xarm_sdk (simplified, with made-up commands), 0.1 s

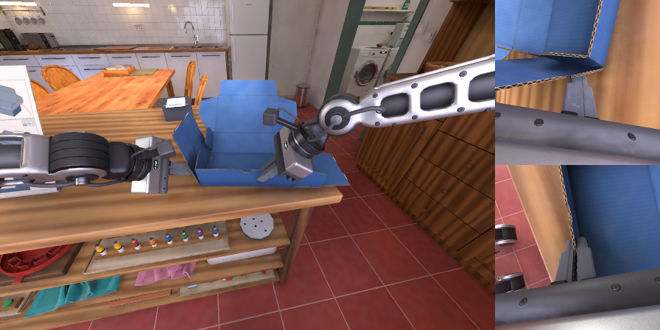R 447 -37 52, 20 55 -81, 97 -1 23, 3. L 468 154 49, 63 -42 -65, -72 0 -70, 0. Base. Head 0 38. Camera 125 0 333, 79 0 -61, 0 -100 0
right.set_servo_cartesian([446.8, -37.2, 52.5, 163.9, -32.3, 98.2])
right.set_gripper_position(21)
left.set_servo_cartesian([468.4, 154.0, 49.2, -132.9, -17.5, -108.0])
left.set_gripper_position(0)
base.move(0.0, 0.0, 0.0)
head.move(0.0, 37.9)

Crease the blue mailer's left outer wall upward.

right.set_servo_cartesian([444.9, -38.4, 43.4, 165.4, -32.1, 98.0])
right.set_gripper_position(0)
left.set_servo_cartesian([471.8, 144.3, 61.4, -135.0, -19.2, -108.4])
base.move(0.1, -0.1, 0.0)
